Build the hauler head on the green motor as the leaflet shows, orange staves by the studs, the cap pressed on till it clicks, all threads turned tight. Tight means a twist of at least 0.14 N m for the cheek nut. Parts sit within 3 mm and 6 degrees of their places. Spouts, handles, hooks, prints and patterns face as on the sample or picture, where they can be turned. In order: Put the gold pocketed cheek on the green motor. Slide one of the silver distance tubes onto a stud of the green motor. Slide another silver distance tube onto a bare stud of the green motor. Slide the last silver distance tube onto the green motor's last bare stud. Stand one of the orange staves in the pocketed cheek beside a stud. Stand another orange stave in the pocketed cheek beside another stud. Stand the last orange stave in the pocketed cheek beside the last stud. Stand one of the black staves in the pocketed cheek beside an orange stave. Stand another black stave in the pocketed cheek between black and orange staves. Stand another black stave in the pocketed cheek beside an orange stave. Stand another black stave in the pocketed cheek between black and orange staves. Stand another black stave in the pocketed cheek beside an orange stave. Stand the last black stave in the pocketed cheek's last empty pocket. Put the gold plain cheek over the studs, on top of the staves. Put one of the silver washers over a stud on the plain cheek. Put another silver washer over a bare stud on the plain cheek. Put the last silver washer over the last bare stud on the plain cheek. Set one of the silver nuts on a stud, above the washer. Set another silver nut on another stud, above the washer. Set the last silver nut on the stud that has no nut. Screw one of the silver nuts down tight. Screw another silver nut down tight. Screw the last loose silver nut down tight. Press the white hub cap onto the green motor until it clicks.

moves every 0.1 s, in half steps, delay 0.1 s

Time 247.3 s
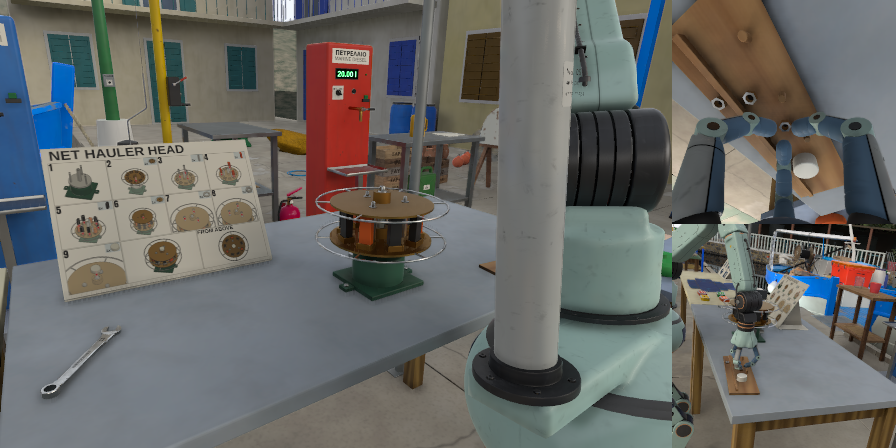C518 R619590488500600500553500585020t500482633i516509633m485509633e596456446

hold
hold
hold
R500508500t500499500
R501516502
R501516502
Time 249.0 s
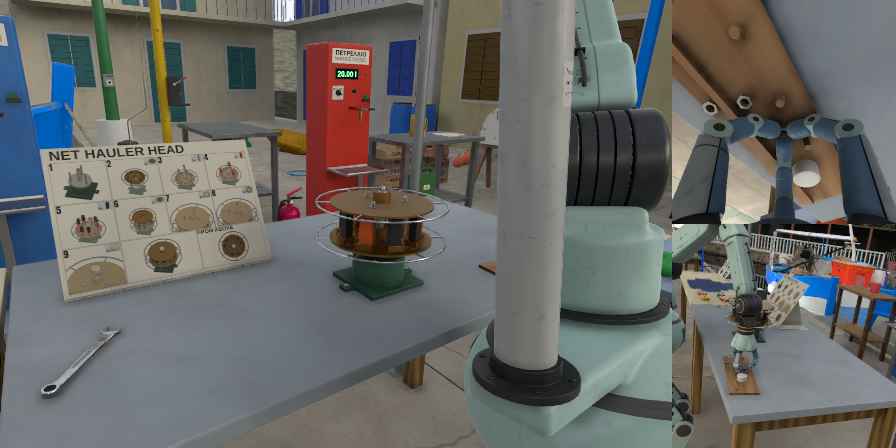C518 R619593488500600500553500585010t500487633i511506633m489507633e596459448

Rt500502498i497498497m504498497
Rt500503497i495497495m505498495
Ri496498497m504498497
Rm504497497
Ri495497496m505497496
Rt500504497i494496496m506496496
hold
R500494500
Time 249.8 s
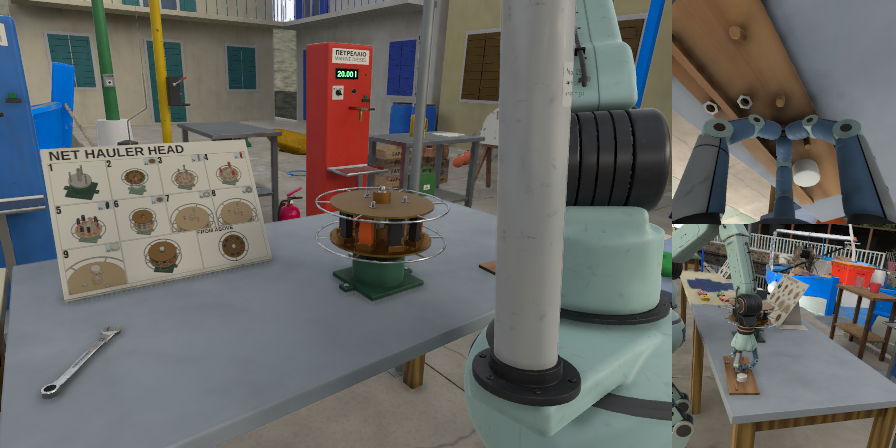C518 R619593488500600500553500585008t500488632i509506632m490506632e596458447

R500482500
R498464501
R496446500500502500500
R490428498
R480412493500502500500
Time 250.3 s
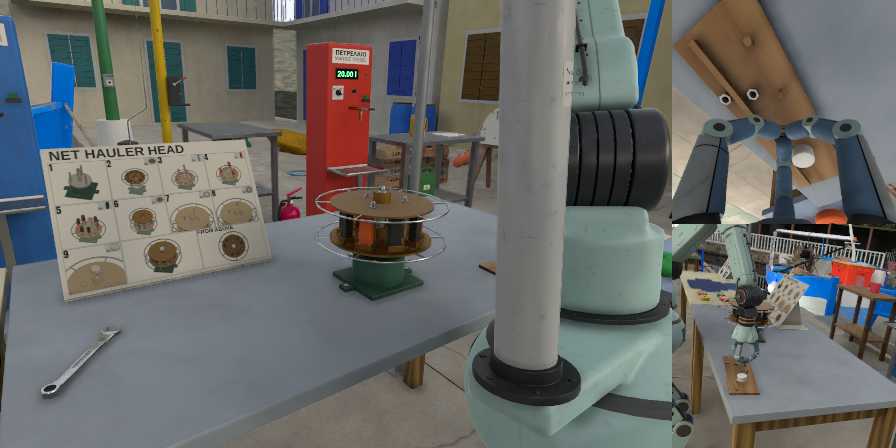C518 R618584488500600500554500584008t500488632i509505632m490506632e594454444

R466408491500504500500
R453412485500504500500
R440422482498504501500
R431430479
R421440477499502503500
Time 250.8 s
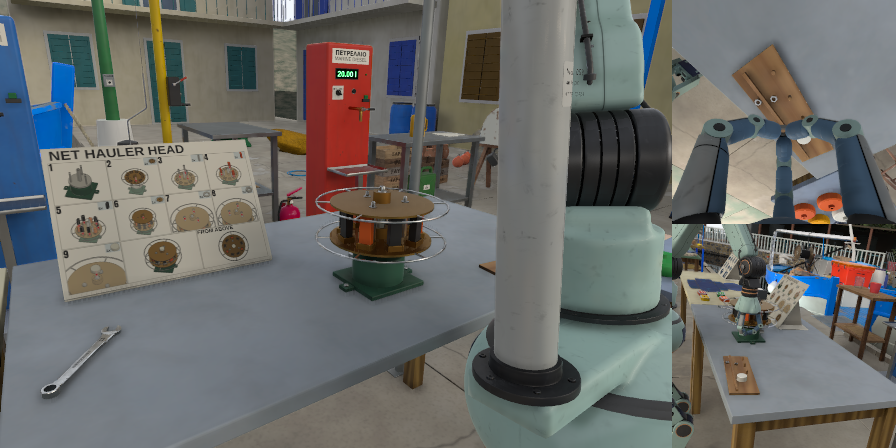C518 R606560484500600500556500583008t500488632i509505632m490506632e584439428

R414448475501504502500
R410456473
R408464472498502501500
R408472472498504501500
R406476472499504503500
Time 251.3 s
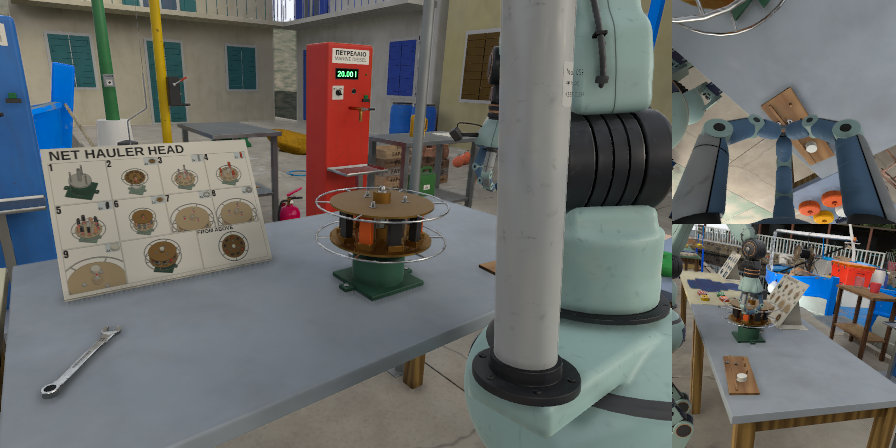C518 R582548476500600501559500581008t500488632i509505632m490506632e573430412

R404478473
R403480471499502503500
R403480471499504503500t500505497i494496495m506495495
R403480471501504502500
R408484472
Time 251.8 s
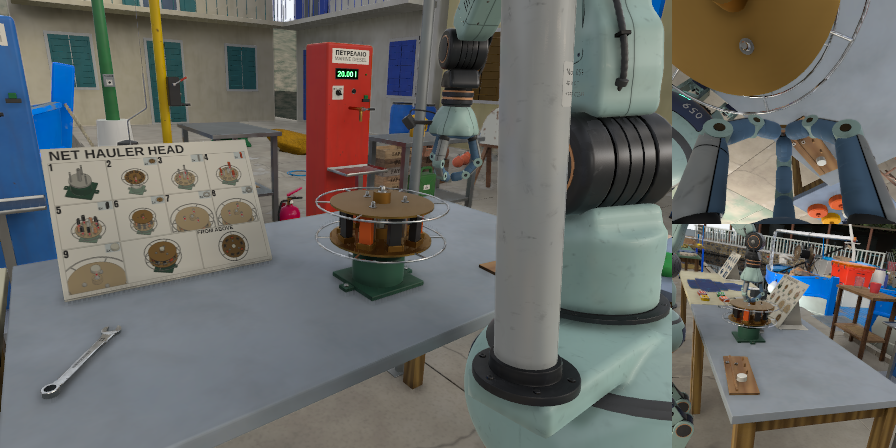C518 R555542468499600501561500579008t500488632i509505632m490506632e567427401

R413494474499502503500
R431506479499504503500
R453516487
R473522492
R485524495
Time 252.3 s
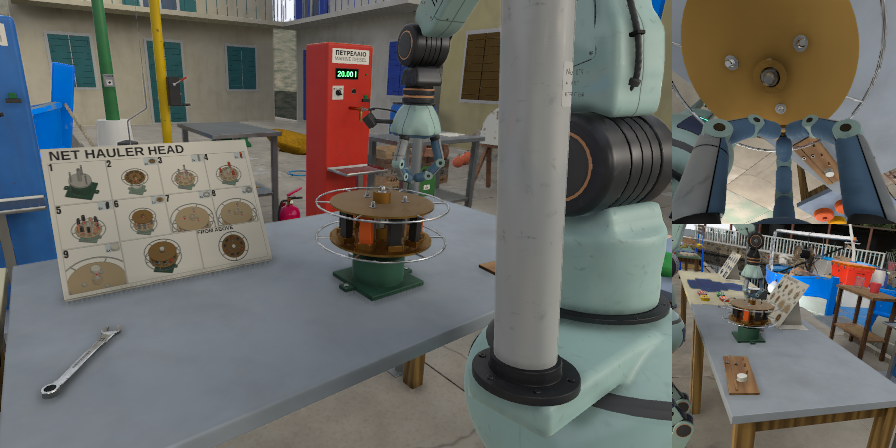C518 R537542462499600501563500578008t500488632i509505632m490506632e565426399

R493522499
R498518501
R500512500
R500506500
hold
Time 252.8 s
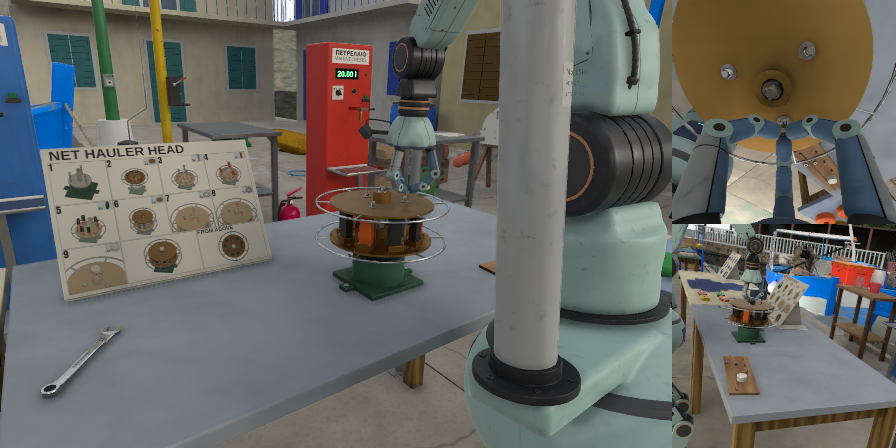C518 R535547462498600501563501578008t500488632i509505632m490506632e563427402

hold
hold
R500500500500502500500
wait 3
R500504500
R501508502
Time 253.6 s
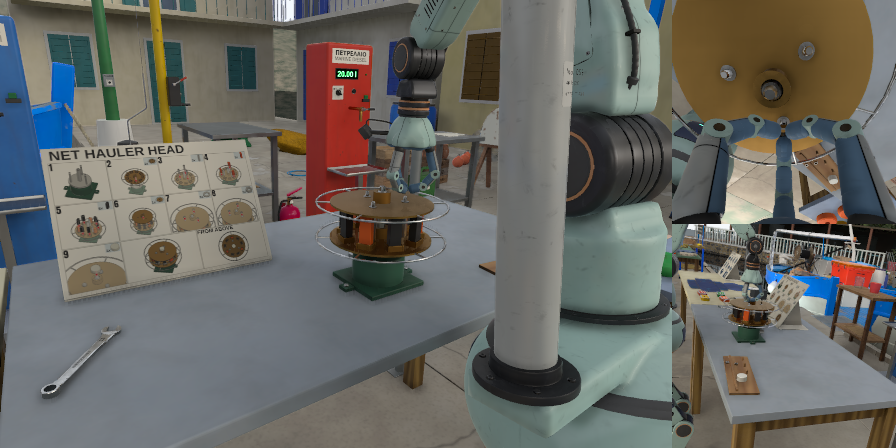C518 R535547462498600501564501577008t500488632i509505632m490506632e563428402

R501508502
R500508500501500502500
R499508498
R500508500
R500508500
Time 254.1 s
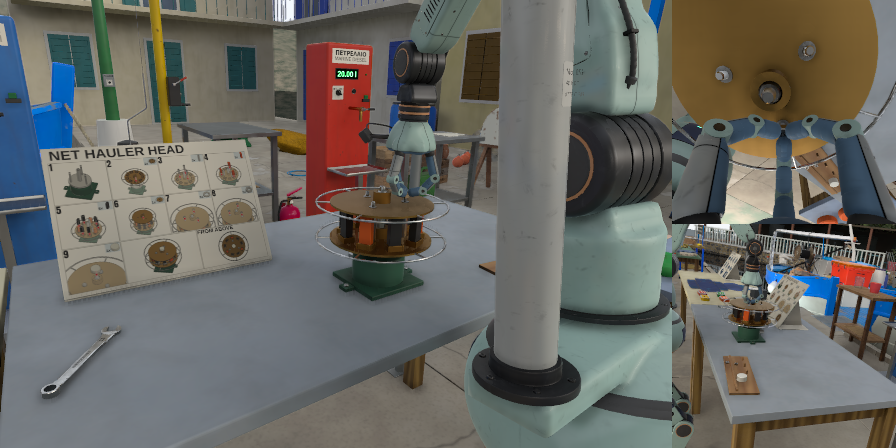C518 R535549462497600501564501577008t500488632i509505632m490506632e562428403

R500506500
R500500500
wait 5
Rt500504498i496497497m504496497
Rt500501499i499499499m501498499
Rt500499500i501501500m499501500
Rt500497500i503502500m497502500
Rt500494500i505503500m495503500
Ri506504500m495503500
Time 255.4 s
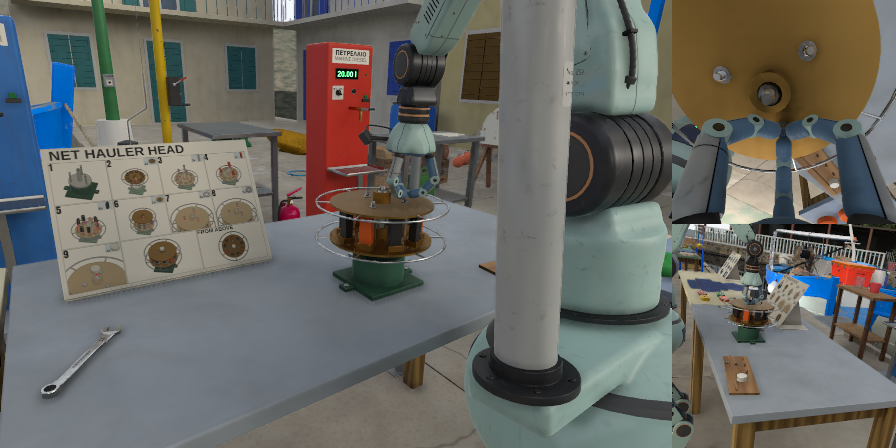C518 R535550462497600501564501577010t500487632i510506632m489506632e562428404

hold
hold
hold
hold
R500488500t500502500i499499500m501500500
